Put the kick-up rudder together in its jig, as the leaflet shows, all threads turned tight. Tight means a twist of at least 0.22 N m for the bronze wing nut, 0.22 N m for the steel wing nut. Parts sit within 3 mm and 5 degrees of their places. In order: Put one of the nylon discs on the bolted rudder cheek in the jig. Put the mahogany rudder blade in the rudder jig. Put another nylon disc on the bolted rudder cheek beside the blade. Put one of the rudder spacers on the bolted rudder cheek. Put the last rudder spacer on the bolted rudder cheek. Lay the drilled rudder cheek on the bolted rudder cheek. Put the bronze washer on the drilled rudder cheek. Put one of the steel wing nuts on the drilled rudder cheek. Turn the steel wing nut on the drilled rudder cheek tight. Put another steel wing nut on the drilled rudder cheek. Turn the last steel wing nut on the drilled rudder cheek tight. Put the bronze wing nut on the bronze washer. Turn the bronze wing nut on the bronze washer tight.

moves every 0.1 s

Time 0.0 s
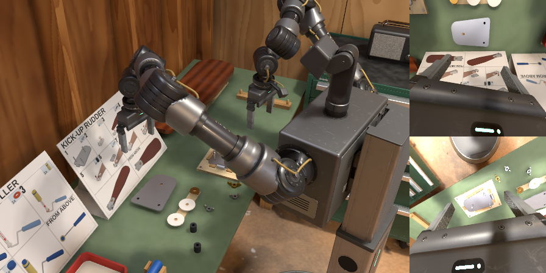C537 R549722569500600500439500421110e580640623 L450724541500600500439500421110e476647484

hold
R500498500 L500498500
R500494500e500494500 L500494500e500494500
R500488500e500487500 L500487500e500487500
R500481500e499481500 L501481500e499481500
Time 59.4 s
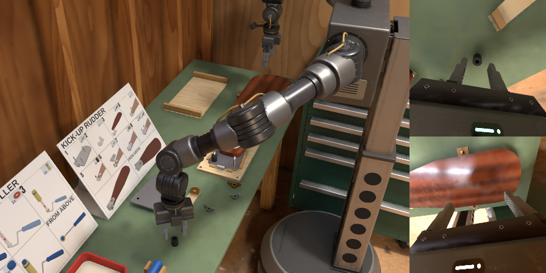C537 R573736704500600500533500594110e600648755 L480774488500600500597500524045e531670487

hold
hold
hold
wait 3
L500500499
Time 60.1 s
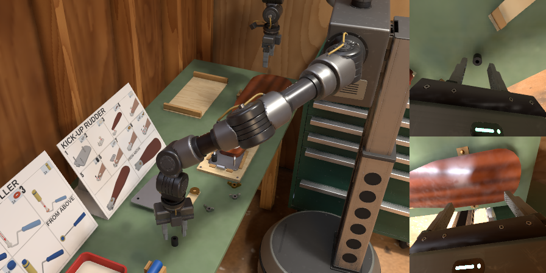C537 R574736704500600500533500594110e600648755 L480774488500600500597500524045e531670487

hold
hold
hold
L501506500
L501512499
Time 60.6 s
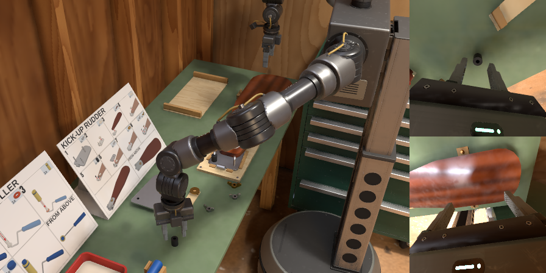C537 R574736704500600500533500594110e600648755 L480775488500600500597500524045e531670487

L500516499
L499514500
L500509500
hold
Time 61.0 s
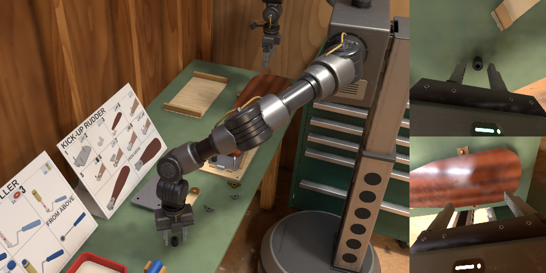C537 R573736704500600500533500594110e600648755 L480781487500600500597500524045e530674489

hold
hold
L500499500500500500460
L500500500500500500460
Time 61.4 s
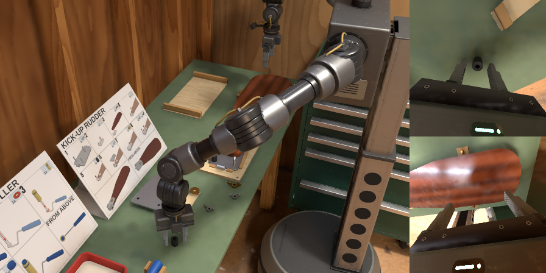C537 R574736704500600500533500594110e600648755 L480781487500600500597500524045e530674489

L500500500500500500460
L500500500500500500464
hold
hold
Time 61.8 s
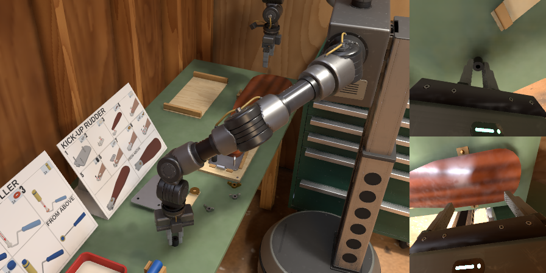C537 R574736704500600500533500594110e600648755 L480781487500600500597500524020e530674490

L500491500
L500476500e503481492
L501458501
L502444502
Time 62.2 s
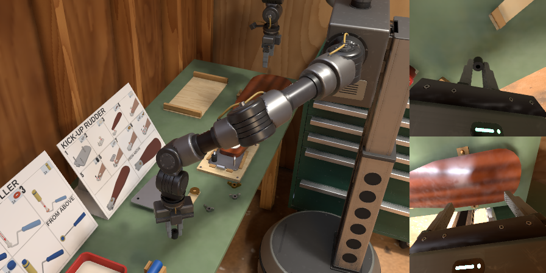C537 R573736704500600500533500594110e600648755 L480770488499600500597501524020e532668486

L508444512
L516456528
L524475542
L528489550
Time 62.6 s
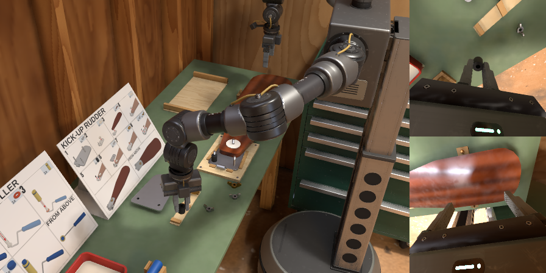C537 R574736704500600500533500594110e600648755 L487754499499600500597501524020e537659480

L530497553
L531500554
L531501554e492498507
L531501553
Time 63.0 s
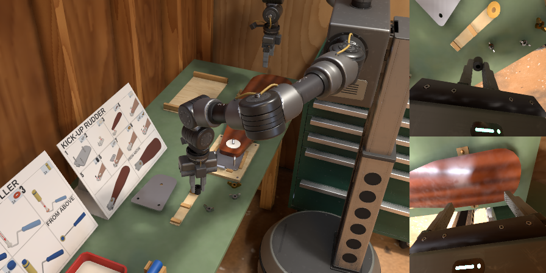C537 R574736704500600500533500594110e600648755 L499754520499600499597501524020e537658480

L531500554
L531500554
L530500553
L530500553e474501530
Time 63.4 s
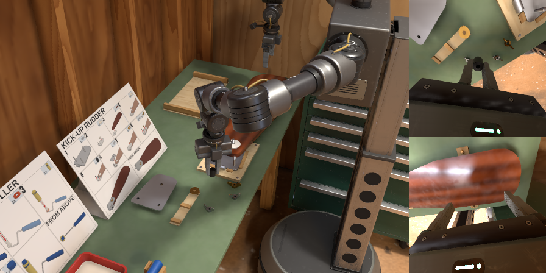C537 R574736704500600500533500594110e600648755 L511754541499600499597501524020e530659488

L531500553e472501537
L530499552e471500543
L531500553e471502547
L530500552e473504553
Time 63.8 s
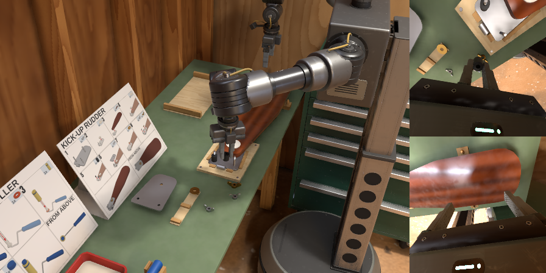C537 R574736704500600500533500594110e600648755 L523754562499600500597501524020e519659505

L528500548e477505554
L523500538e483504546
L515500526e489500532
L507500512e495499515
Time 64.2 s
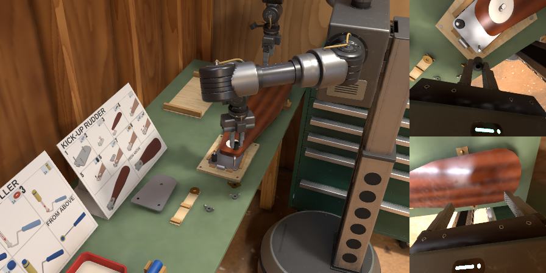C537 R574736704500600500533500594110e600648755 L531754575500600500597500524020e512661523

Le499499503
hold
L500500499
L500502500
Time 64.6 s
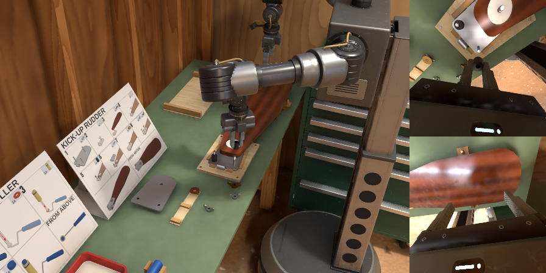C537 R573736704500600500533500594110e599648755 L531754575500600500597500524020e511660524

L499513503
L498524505
L499526504
L499521502
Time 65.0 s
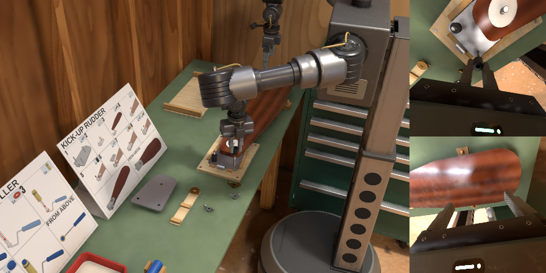C537 R574736704500600500533500594110e600648755 L531762577500600500597500524020e511666526

L500514500
L500510499
L501511499
L500516500
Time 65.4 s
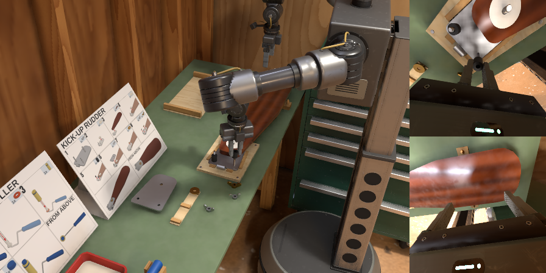C537 R574736704500600500533500594110e600648755 L531767577499600500597501524020e512670526

L500523499
L499522499
L500518499
L501515499
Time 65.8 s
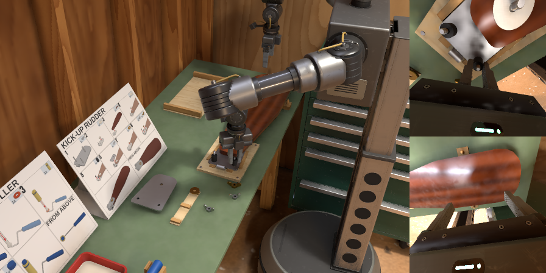C537 R573736704500600500533500594110e600648755 L531775577500600500597500524020e513676526

hold
L500503499
hold
hold
hold
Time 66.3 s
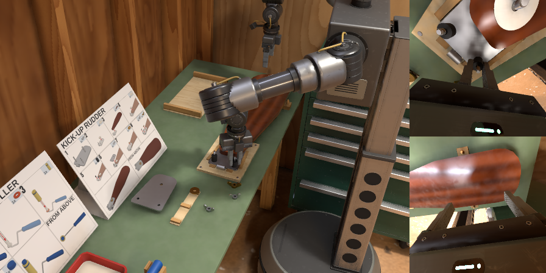C537 R574736704500600500533500594110e600648755 L531776577500600500597500524020e513678526

L500500499500500500515
hold
hold
hold
hold
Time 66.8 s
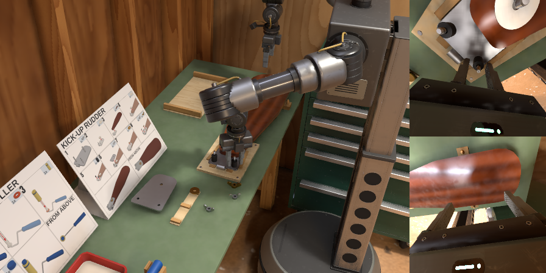C537 R574736704500600500533500594110e600648755 L531777577500600500597500524035e513678526

hold
L500491501
L500475501
L494459498500493500500e496468496
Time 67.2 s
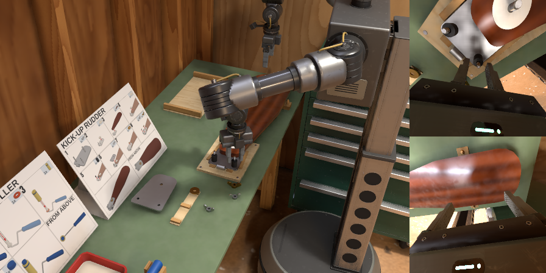C537 R573736704500600500533500594110e600648755 L531770577500600500597500525035e512675526

L484451492500482500500e499460486
L470459486500468500500e503463477
L458477481500455500500
L451494478500448499500
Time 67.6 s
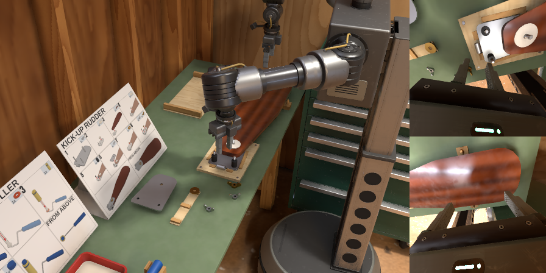C537 R574736704500600500533500594110e600648755 L518757571500600500574500567035e513662518

L448499477500446499500
L448500477500445500500
L449500477499446501500
L449500478499446501500e503501495
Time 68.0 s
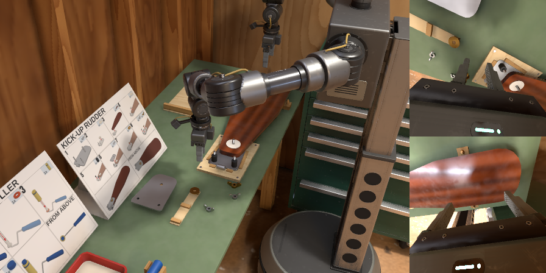C537 R574736704500600500533500594110e600648755 L497757562500600500509500600035e516663511

L449500478500446500500e500501501
L448500477500445500500
L449501477499446501500
L451507478499447501500
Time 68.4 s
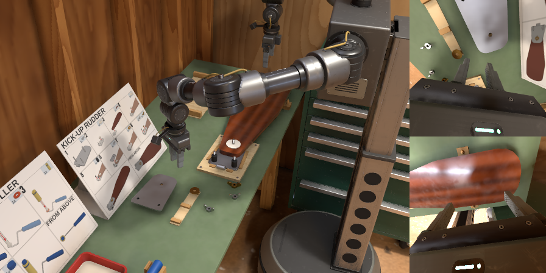C537 R574736704500600500533500594110e599648755 L477757553501600500438500578035e515664513

L451515479499449501500
L461525484500459500500
L477531491500476501500
L492527496499490501500
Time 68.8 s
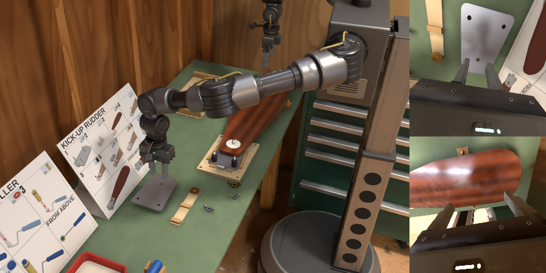C537 R573736704500600500533500594110e599648755 L463767548501600501408501540035e513672523

L498515499499498501500
hold
hold
hold
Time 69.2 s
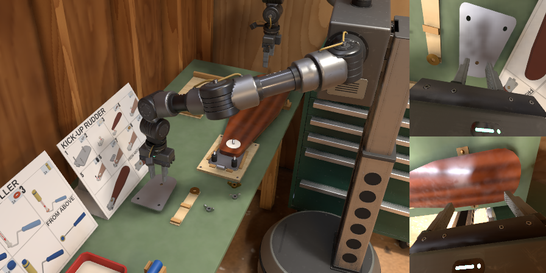C537 R574736704500600500533500594110e599648755 L463769548500600500408500540035e513674524

L500503500500500500540
L501506500500500500540
L501508501500501500540
L501508501500501500540
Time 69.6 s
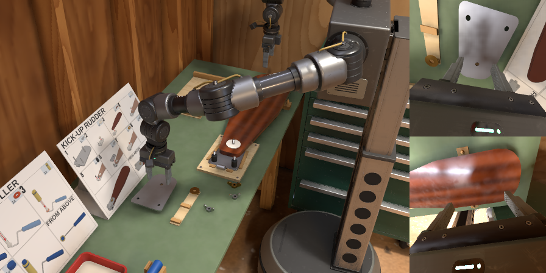C537 R574736704500600500533500594110e599648755 L463772548500600500408500540068e513675525

L500507501500500500540
L501507501500500500535
L501508501
L501509500
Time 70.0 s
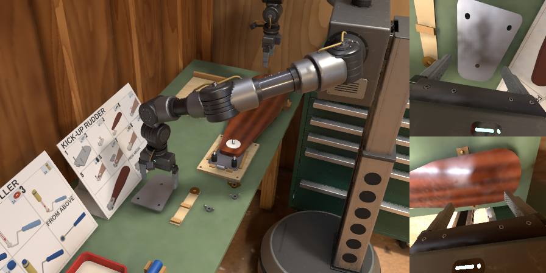C537 R574736704500600500533500594110e599648755 L464775548501600500408501540110e513677526

L500511500
L500512500
L500514500
L500513500
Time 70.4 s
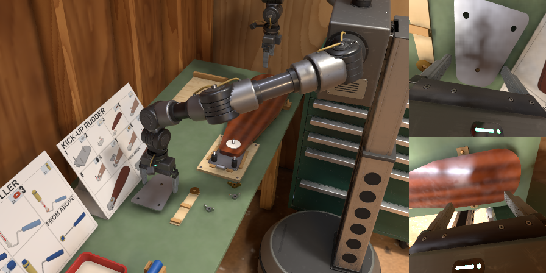C537 R574736704500600500533500594110e599648755 L464780548501600500408501540110e513681528

L500509500
hold
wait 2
L500499500500500500460
L500500500500500500460
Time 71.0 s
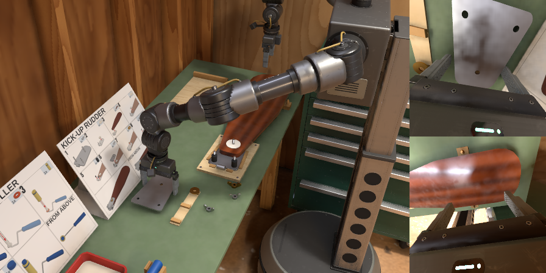C537 R574736704500600500533500594110e599648755 L464781548501600500408501540110e513682529

L500500500500500500460
L500500500500500500460
L501500500500500500490
L500500500500500500490
L500492500500500500490
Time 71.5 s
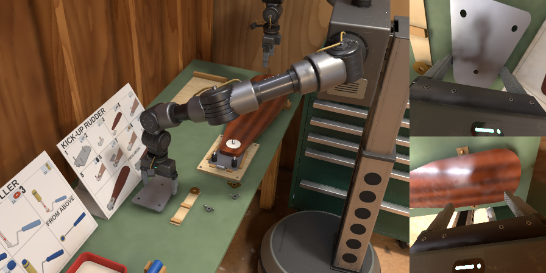C537 R574736704500600500533500594110e599648755 L464781548500600500408500540103e513682529

L500478500
L500460501
L502446503e499463479
L510448511
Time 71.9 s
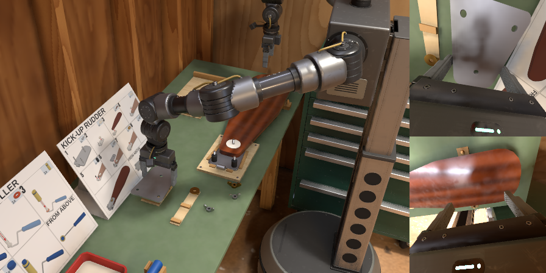C537 R573736704500600500533500594110e599648755 L464771548500600500408500540103e513673523

L522462525e501473487
L531480537e500484496
L536494543e498492504
L536501544e496495511
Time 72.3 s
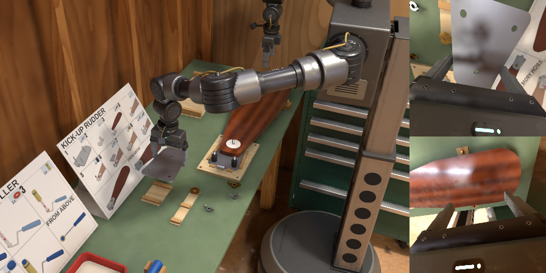C537 R574736704500600500533500594110e600648755 L474758561500600500408500540103e513666520

L537503545e495498516
L538503544e495500519
L538503544500499500500e495504522
L533503539e495507524
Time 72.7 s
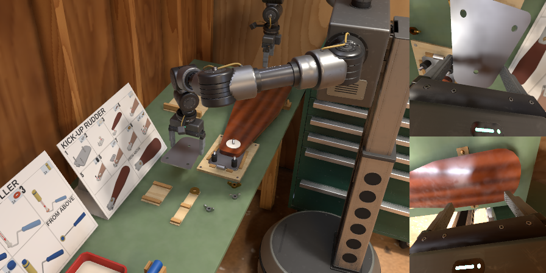C537 R574736704500600500533500594110e600648755 L489759578500600500408500540103e511666527

L527502532e496505521
L517501520
L508500509
hold
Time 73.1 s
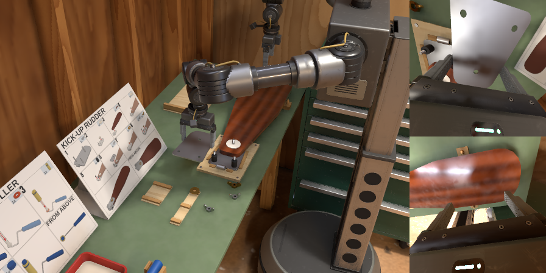C537 R573736704500600500533500594110e600648755 L497760587500600500408500539103e510667533

hold
hold
L516500506e499500505
L532501513e498495510
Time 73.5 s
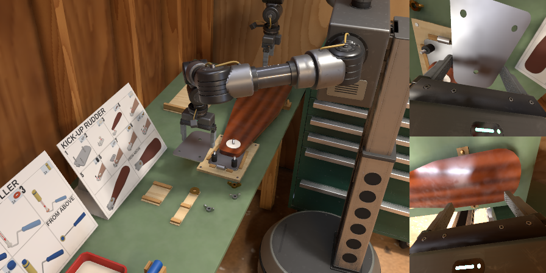C537 R573736704500600500533500594110e600648755 L497760587500600500408500539103e510667534

L547502519e497496517
L551502521
L554503521e498503528
L551504520e498498532
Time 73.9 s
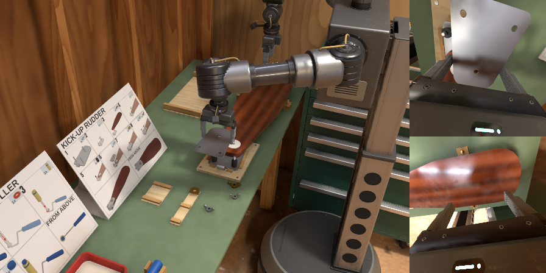C537 R574736704500600500533500594110e600648755 L515761594499600500408499539103e509667542

L539511515
L525518509
L511514504
L503506501
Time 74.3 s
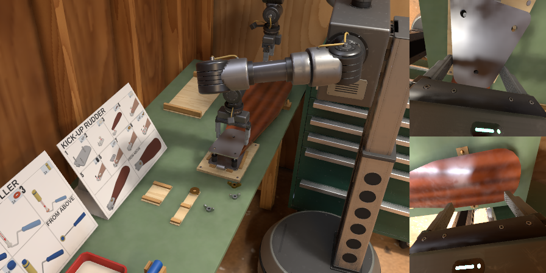C537 R574736704500600500533500594110e600648755 L530767600500600500408500539103e509671550

hold
hold
L501499500
L501500500
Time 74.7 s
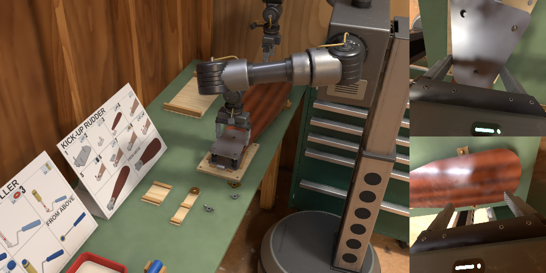C537 R574736704500600500533500594110e600648755 L530767600500600500408500539103e509671550

L500503500
L499504500
L500505500
L500505500
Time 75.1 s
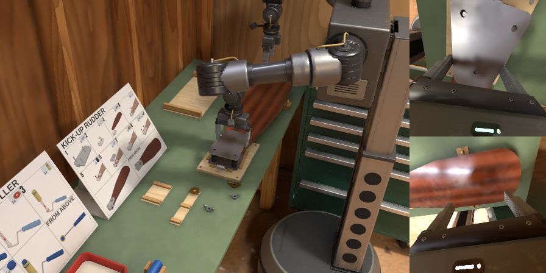C537 R573736704500600500533500594110e600648755 L530769600500600500408500539103e509672550

L501505500
L500505500
L500504499
L500504499
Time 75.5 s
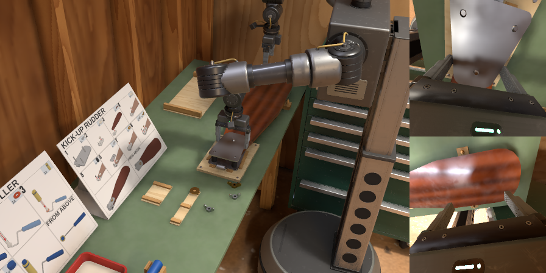C537 R574736704500600500533500594110e600648755 L530771600500600500408500539103e510674550

L500504499
L501505500
L501505500
L501504500
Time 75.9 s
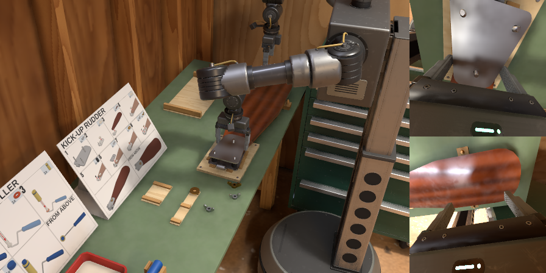C537 R574736704500600500533500594110e600648755 L530773600500600500408500540103e510676550

hold
L500499500
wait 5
L500500500500500500510
hold
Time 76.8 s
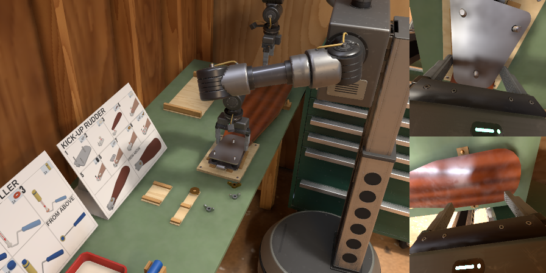C537 R574736704500600500533500594110e600648755 L530774600500600500408500539108e510676550

hold
hold
L501499499
L501488499
L499473499500501500500
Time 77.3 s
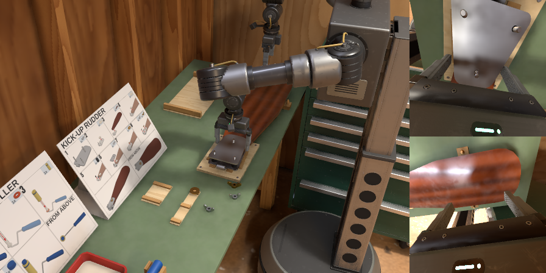C537 R573736704500600500533500594110e600648755 L530772600500600500408500539110e510675550

L493462490500509500500
L486460476500519500500
L477471461500531499500
L469486451500539499500
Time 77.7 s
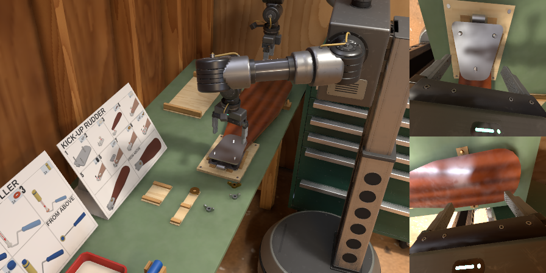C537 R574736705500600500533500594110e600648755 L525758592500600500420500560110e509663539

L466498445500544500500e510487444
L465500444500545500500e512488447
L466500445500545500500e515489450
L466499445500545500500
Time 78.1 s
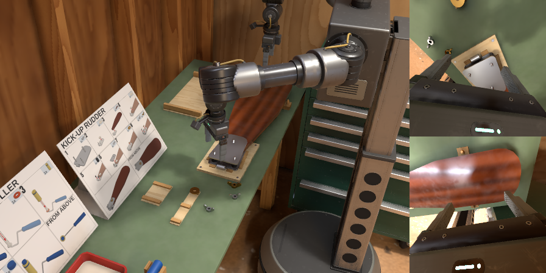C537 R573736704500600500533500594110e600648755 L511757570501600500468500595110e513658517

L467503445500545501500
L467506447500544501500
L473521455500538500500
L478535466500529500500
